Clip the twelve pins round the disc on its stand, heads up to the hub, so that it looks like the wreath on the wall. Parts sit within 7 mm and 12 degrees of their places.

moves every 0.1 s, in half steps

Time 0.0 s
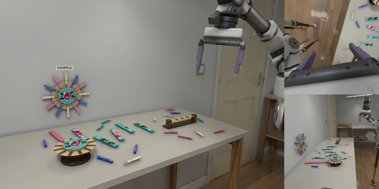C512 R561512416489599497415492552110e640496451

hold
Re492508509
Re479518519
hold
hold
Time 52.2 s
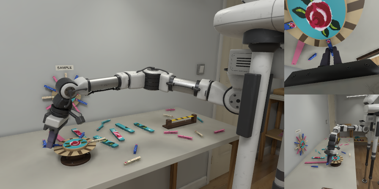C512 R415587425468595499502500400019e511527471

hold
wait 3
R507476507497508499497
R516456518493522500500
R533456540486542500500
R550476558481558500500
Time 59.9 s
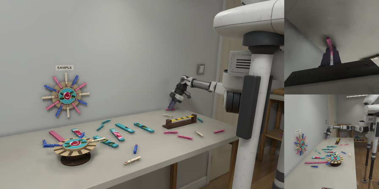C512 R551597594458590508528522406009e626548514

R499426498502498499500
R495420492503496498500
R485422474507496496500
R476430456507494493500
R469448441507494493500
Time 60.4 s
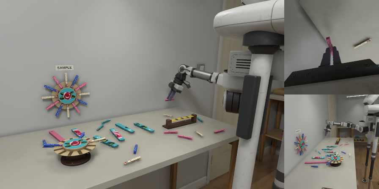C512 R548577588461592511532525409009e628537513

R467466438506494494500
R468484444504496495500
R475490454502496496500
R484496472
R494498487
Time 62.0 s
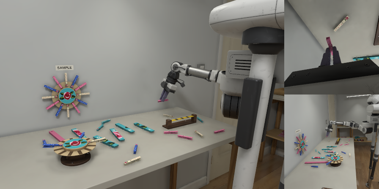C512 R532573558464592513536526410009e622533495

B476542500
R500500500 B477541499
B480537499
B483532500
B486525500
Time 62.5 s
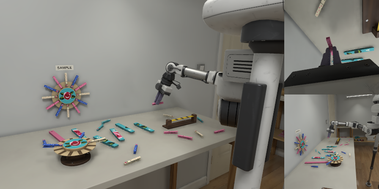C512 R522573539464592513536527410009e612533476

B490518500
B494509500
hold
hold
hold
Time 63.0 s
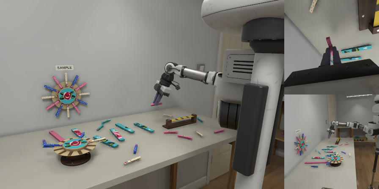C512 R521573536464592513536526410009e610533471

hold
hold
hold
R497500495
R478500469501496497500
R457502437501492494500
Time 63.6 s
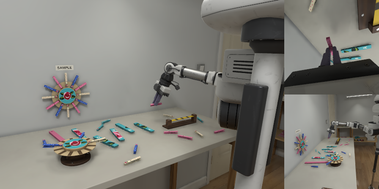C512 R520573534464592513536526411009e610533471

R440504415502488492500
R436504408502488489500
R431502402505488490500
R430502396508488490500
R427504392512488490500
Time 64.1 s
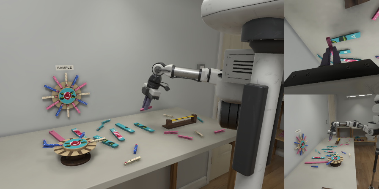C512 R503574511471595514547527416009e605527472

R426504393513488491500
R426504393516488495500e445476514
R426504393514488496500
R425504392513488498500
R425504392510486501500
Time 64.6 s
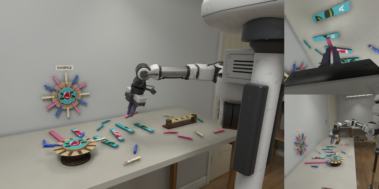C512 R486575487474594522556533424009e590520476

R423506390505486504500
R423506390501484504500
R422504388495484503500
R421504387489482502500
R421506387483482499500
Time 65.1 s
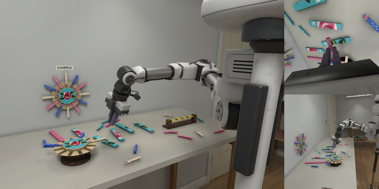C512 R467576459469593520564536433009e567518478

R421506387477480498500
R421506387473480496500
R419506386471480495500
R419508386470480494500
R421508387468480492500
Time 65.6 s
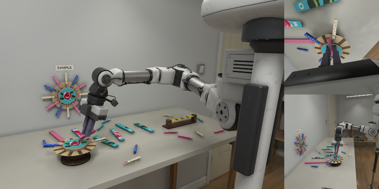C512 R447578431471596495576520439009e541525474

R422508388472480490500
R425510392476482492500
R429512398480484494500e407536449
R437516410484486498500e420538450
R455528434490490499500e444530462
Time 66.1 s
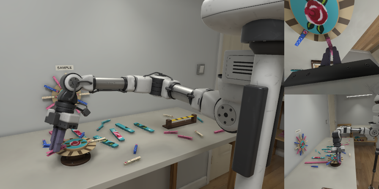C512 R427581402482593469587501450009e517534462

R473536458496494501500e468522476
R487530484498498501500
R495512496
hold
hold
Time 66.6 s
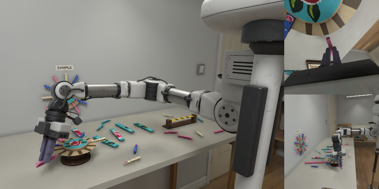C512 R423586397482593467588500453009e512537459

hold
R502500503
R504500507
R505500508
R507500510
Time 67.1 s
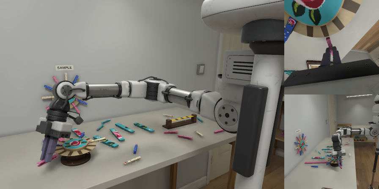C512 R424586398482593467588500453009e513537460

R507500510
R505500511
R504500509
R504500509
R507500510
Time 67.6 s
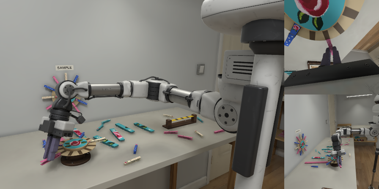C512 R425586400482593467588500453009e515537461

R505500511
R507500515
R508500519
R509502521
R509502525
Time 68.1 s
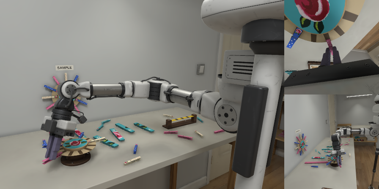C512 R426586402482592466588500453010e517538462

R509500521
R508500516
R507500514
R507500514
R505500516
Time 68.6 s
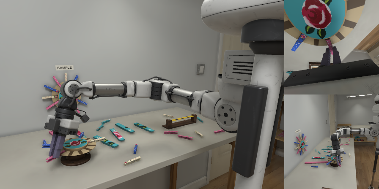C512 R427586404482592466588500453009e519538464

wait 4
R500500500500500500500
hold
hold
hold
R500500500500500500511
hold
hold
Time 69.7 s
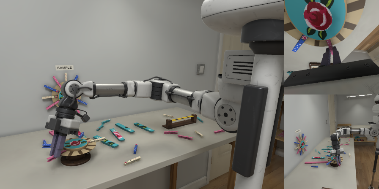C512 R428586405482592466588500453009e519538464

hold
hold
hold
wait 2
R510478515502504499500
R522460534503508498500
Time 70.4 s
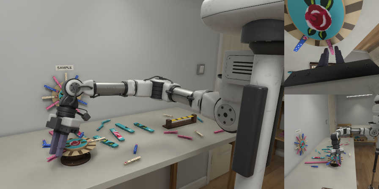C512 R428585406482593467588500452020e520537464

R543460563505518497500
R563480583509524496500
R575492601513530498500
R580498605517532501500
R583500608521534503500e611470535
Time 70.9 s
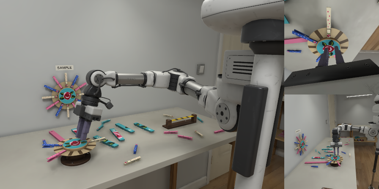C512 R443579426477595479576504435020e539529474

R584500610524536504500e610470526
R585500612524536504500e610472519
R580500608524534504500
R562500584518526502500e578486506
R542500556513518501500e545556511
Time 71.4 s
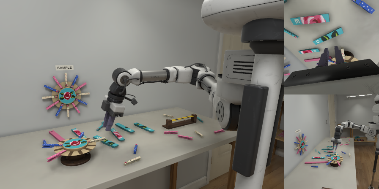C512 R464579453471595507553522418020e565523478

R531502540508512502500e520622513
R528504539507512500500
R529500541507514500500
R537498550510516501500e524588496
R558502574511524502500e543600493
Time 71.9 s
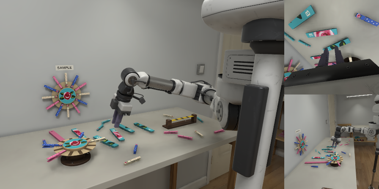C512 R473579464471594517542529414020e572544480

R574504600511530502500e564570489
R583500613510534501500e579524489
R582496611504532499500
R582502611500532500500
R583502608496532501500
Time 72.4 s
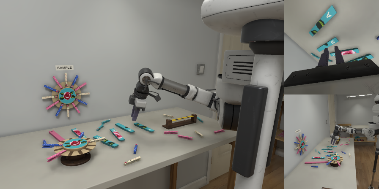C512 R493579492477593528516532407020e590554477

R582500607491530501500e564488485
R582498607488530503500e557486485
R580498608484528505500
R579500606484528508500
R579500606483528511500
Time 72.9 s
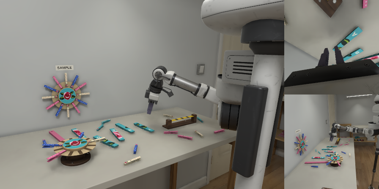C512 R513579518479595522491520402020e603553473

R578500605483528511500
R578500605484528513500
R578502605485526514500
R578504605489528517500
R575510601493528514500
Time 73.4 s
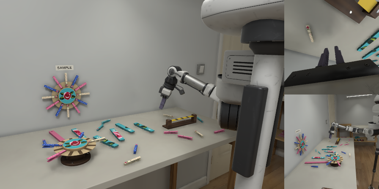C512 R533580544472595515467505406020e606553472

R570522593496526512500e488514503
R559536579497524509500e485520503
R539550553498520508500e492528498
R521548532501516504500
R508530512
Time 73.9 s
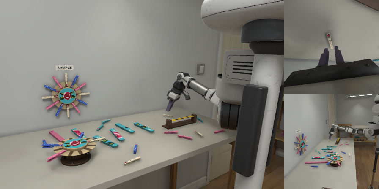C512 R544589558468593517452499413020e604558472

hold
R500500500
hold
hold
R494512502
R489526505501502502500
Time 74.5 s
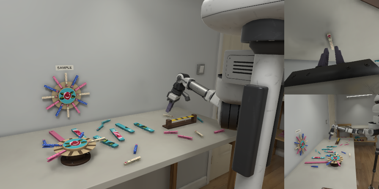C512 R544591559468593518451500413020e604558472

R489538505
R495540503
R498530501
R500518500
hold
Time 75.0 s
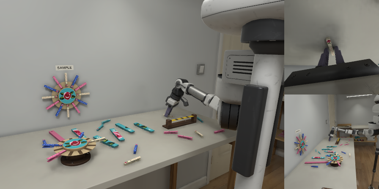C512 R542598560467593519450500414020e603562471

R502502499
hold
hold
R500502500499500498480
hold
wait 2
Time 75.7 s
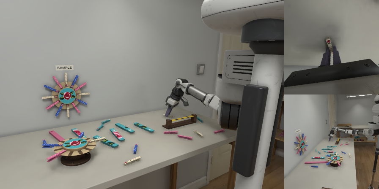C512 R542598560468593519450500414009e603562471

hold
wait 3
R501480502
R500456500
R500432500
R500426500
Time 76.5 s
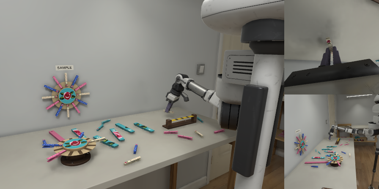C512 R543591560468593519450500414009e603558472

R500424500
R498428501
R497436499
R499450498
R500470500
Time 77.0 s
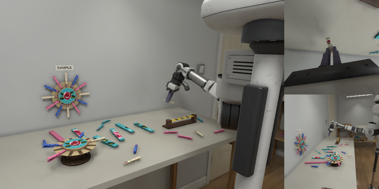C512 R542574560468593519450500414009e602549474

hold
hold
hold
B500501500
B498505500
B496511500
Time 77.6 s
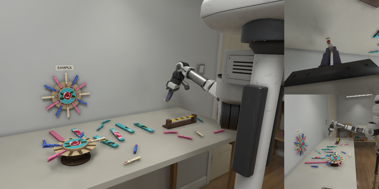C512 R542573559468593518450500414009e601548474

B493518500
B491524500
R500498500 B489530500
B487534500
B486538500
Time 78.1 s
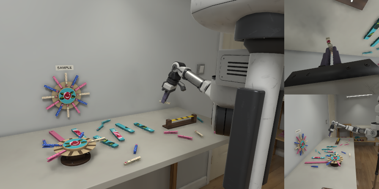C512 R533573547468593518450500414009e594548463

B484541500
B484544500
B483545500
B483546500
B483545500
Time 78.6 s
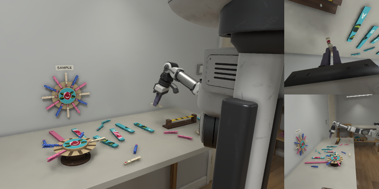C512 R519573528468593519450500414009e580548444

B483544500
B484541500
B485539500
B487535500
B489531500
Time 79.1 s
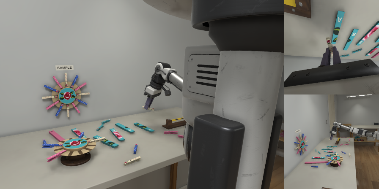C512 R508573512468593519450500414009e567548426

B491525500
B493519500
B495513500
B497507500
hold
